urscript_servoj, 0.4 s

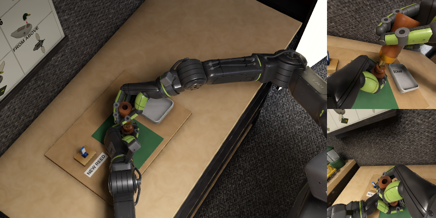R joints 58 40 -54 101 57 -47 77, 577 -55 920, 7 79 -61, 100 -9 0, 0, tips 16 40 122, 24 51 124, 6 51 124, -10 45 57, -22 42 51. L joints 55 19 -72 77 -121 21 -112, 572 -106 797, -8 -86 -51, -100 10 0, 0, tips 15 -40 122, 23 -49 123, 6 -48 124, -10 -45 57, -21 -41 52. Torso joints 317. Base. Camera 201 418 2006, 23 -44 -86, -86 -51 3
servoj([1.0109, 0.7017, -0.9446, 1.7677, 1.0021, -0.8246, 1.3357]) # right
rq_move(255) # right
set_thumb([0.016, 0.040, 0.122]) # right
set_index([0.024, 0.051, 0.124]) # right
set_middle([0.006, 0.051, 0.124]) # right
set_ring([-0.010, 0.045, 0.057]) # right
set_little([-0.022, 0.042, 0.051]) # right
servoj([0.9668, 0.3319, -1.2522, 1.3467, -2.1062, 0.3723, -1.9569]) # left
rq_move(255) # left
set_thumb([0.015, -0.040, 0.122]) # left
set_index([0.023, -0.049, 0.123]) # left
set_middle([0.006, -0.048, 0.124]) # left
set_ring([-0.010, -0.045, 0.057]) # left
set_little([-0.021, -0.041, 0.052]) # left
set_torso([0.317])
set_base([0.000, 0.000, 0.0000])

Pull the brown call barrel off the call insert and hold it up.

servoj([1.0052, 0.8688, -0.8743, 1.7739, 1.2408, -0.8104, 1.1497]) # right
rq_move(254) # right
set_thumb([0.013, 0.047, 0.120]) # right
set_index([0.023, 0.049, 0.123]) # right
set_middle([0.005, 0.050, 0.123]) # right
set_ring([-0.010, 0.044, 0.057]) # right
set_little([-0.021, 0.041, 0.051]) # right
servoj([0.9653, 0.3435, -1.2563, 1.3481, -2.0866, 0.3647, -1.9647]) # left
rq_move(184) # left
set_thumb([0.015, -0.022, 0.123]) # left
set_index([0.023, -0.070, 0.124]) # left
set_middle([0.006, -0.072, 0.124]) # left
set_ring([-0.010, -0.043, 0.061]) # left
set_little([-0.021, -0.038, 0.056]) # left
set_base([0.000, 0.000, -0.0002])
